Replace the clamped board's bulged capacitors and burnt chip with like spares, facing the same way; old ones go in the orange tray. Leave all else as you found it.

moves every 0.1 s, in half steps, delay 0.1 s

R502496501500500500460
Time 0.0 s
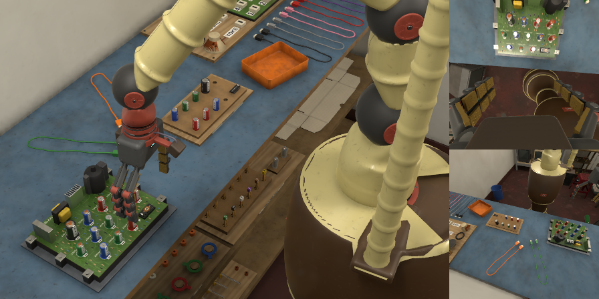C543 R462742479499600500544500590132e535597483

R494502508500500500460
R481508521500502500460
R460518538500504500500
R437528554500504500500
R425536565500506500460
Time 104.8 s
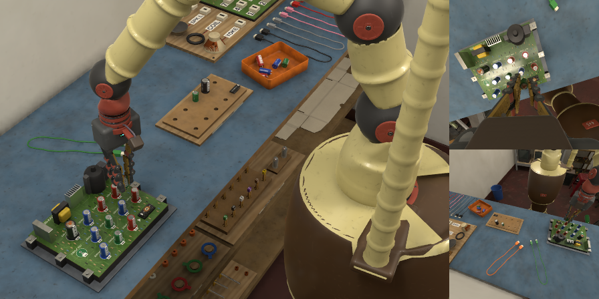C543 R447761511499600500580501560016e514612497

R583500606503542499500
R583500606501544498500
R581500608501546498500
R581500608503548499500
R581500608503548499500
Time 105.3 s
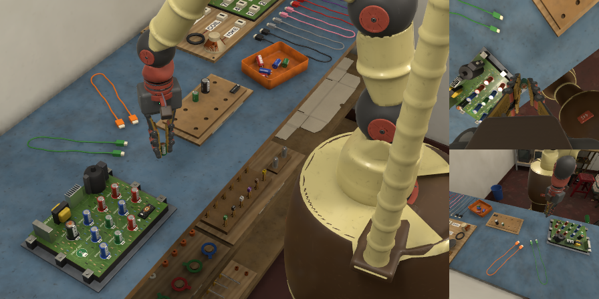C543 R468762539499600500597501525016e524609511

R581500608501548498500
R581500608501550498500
R581500608501550498500
R581500608503550499500
R580500610503550499500
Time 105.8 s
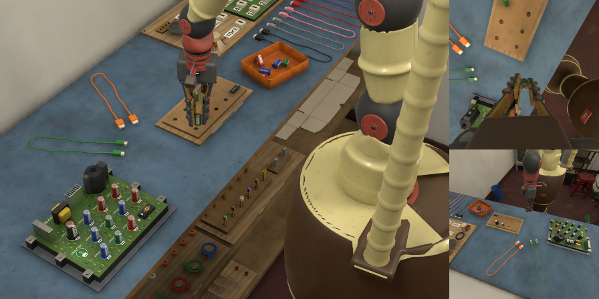C543 R488762567499600499598501482016e535608525

R580500607501550498500
R580500607501550498500
R580500607502548497500
R579500609504548498500
R579500609503546499500
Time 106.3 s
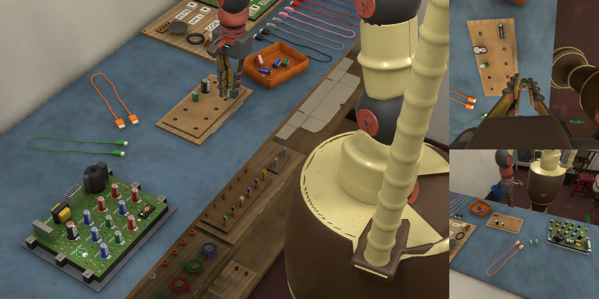C543 R509763595499600499581501442016e544611540

R580500607501546498500
R580502607501544498500
R580504607501542498500
R579508609503540499500
R578514606504540498500
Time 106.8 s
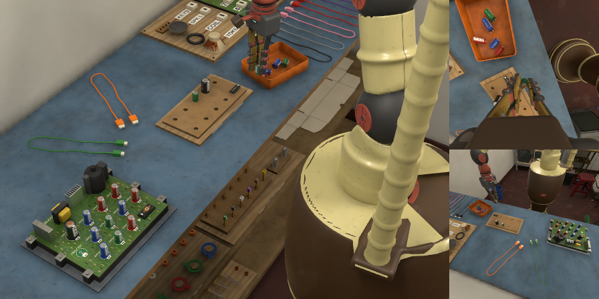C543 R529765623499600499553500415016e554617555

R576520605504536498500
R574526601501532498500
R566526588501528498500
R554524573503522499500
R537518552504514501500
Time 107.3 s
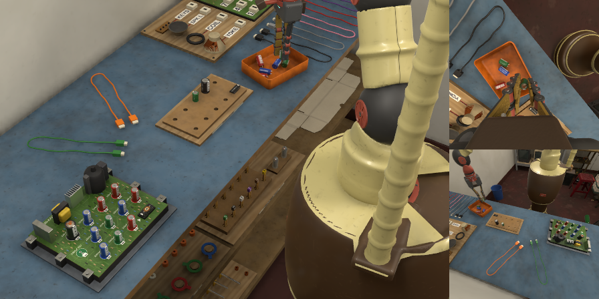C543 R548771649499600499526499403016e563630571

R524510533503508499500
R512504515
R505498503501502498500
hold
hold
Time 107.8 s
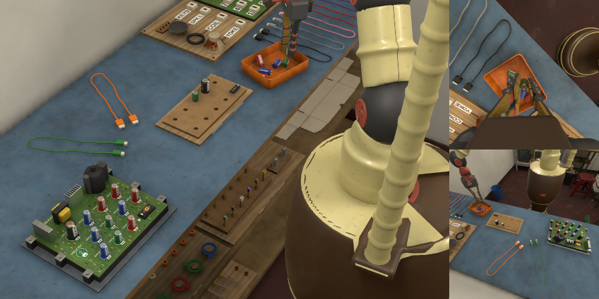C543 R552774655499600500520500402016e566636576

hold
hold
R498496496
hold
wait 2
R482502498
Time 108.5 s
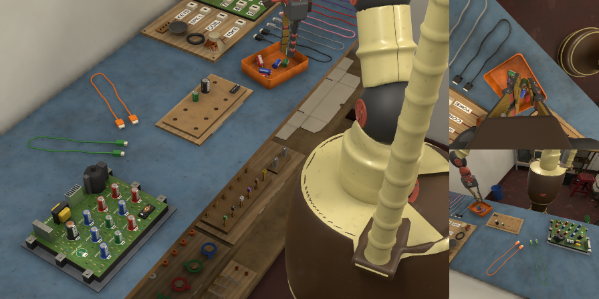C543 R552774655499600500520500402016e566636576

R464512500
R456532501
R461550500
R477550499502500501500
R494536498502500501512
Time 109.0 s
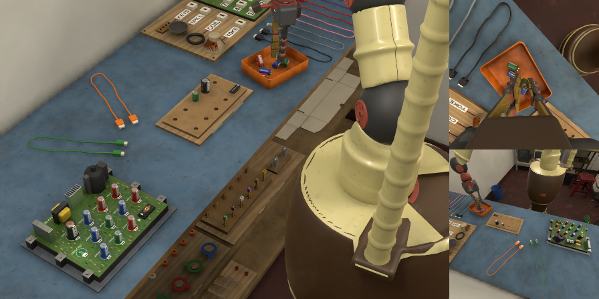C543 R544780656500600500520500402016e561641578

R502516497
hold
hold
hold
hold
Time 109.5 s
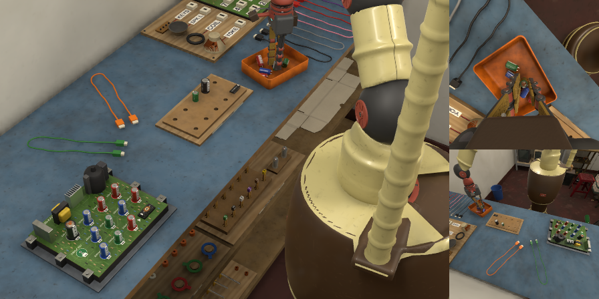C543 R543786656499600500520501402021e560645580

hold
hold
hold
R501476498
R499454497
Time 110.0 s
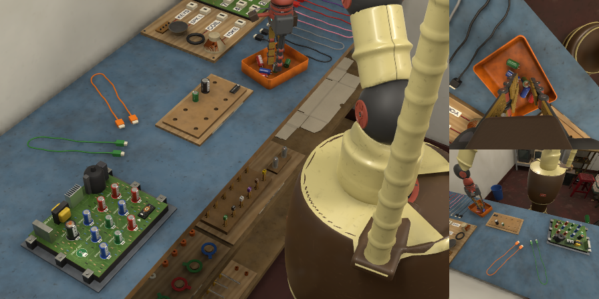C543 R543786656499600500520501402028e560645580

R491434492
R477434480500504500500
R450450466500514500500
R425476450500522500500
R409496441498530499500
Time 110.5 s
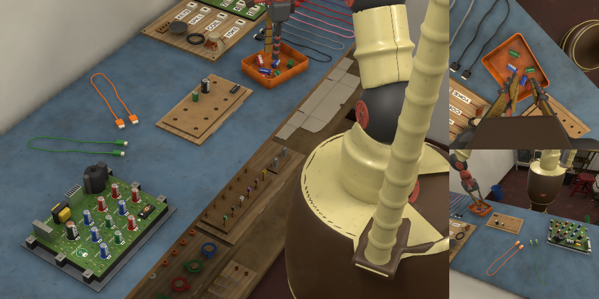C543 R538773652499600501516501401028e558635574

R408500440500536500500
R409498441499538502500
R415498440499540502500
R415498443499540502500
R415500443500538500500
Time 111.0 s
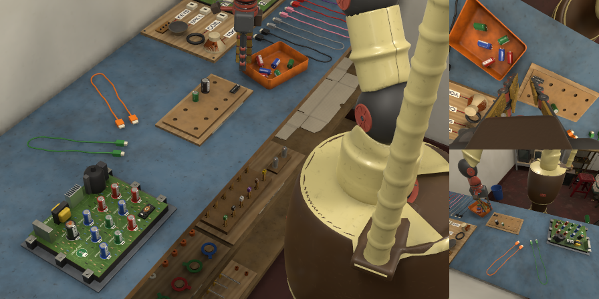C543 R514773638500600501485501401028e546632566

R411500442500538500500
R409500441500538500500
R414498442499534502500
R424498449499526502500
R444498462501518503500
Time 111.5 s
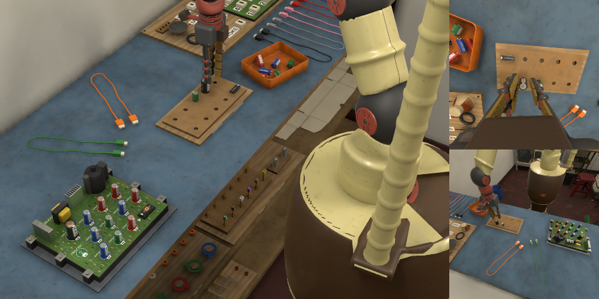C543 R491774623500600501453501412028e533631559

R462498474501512503500
R483496486
R494496494
hold
hold
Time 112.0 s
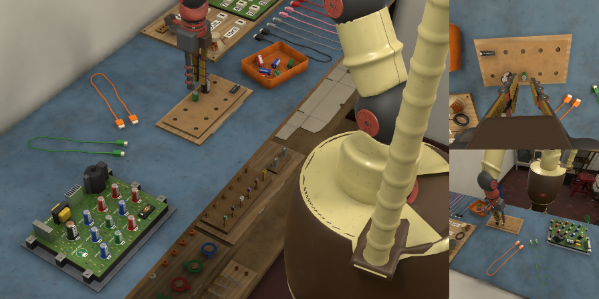C543 R482774617499600501445501416028e529631556

R502510497
R502526497
R502540497
R498542499500500500500
R501538496
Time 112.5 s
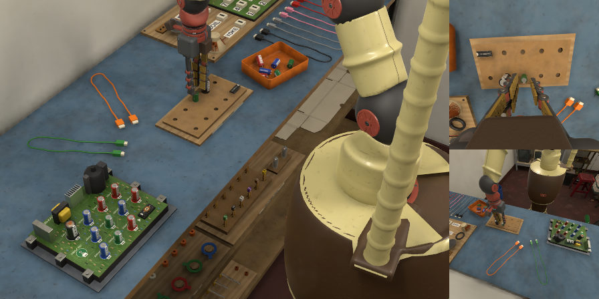C543 R482779617499600501445500416028e528635557

R502530497
R501514498
hold
hold
R502496497500500500472
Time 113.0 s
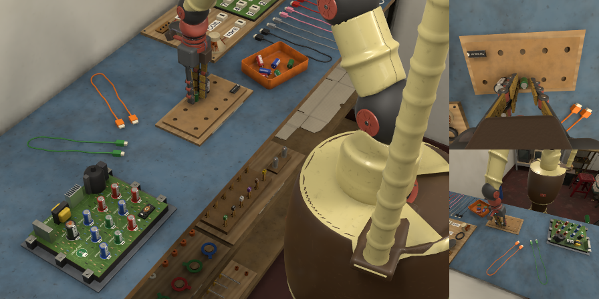C543 R482786617499600500445500416028e526639559

R502496497
hold
hold
hold
hold
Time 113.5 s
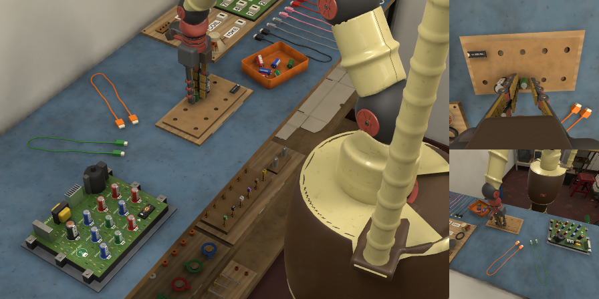C543 R483786617499600500445500416027e526639559

hold
hold
hold
hold
hold
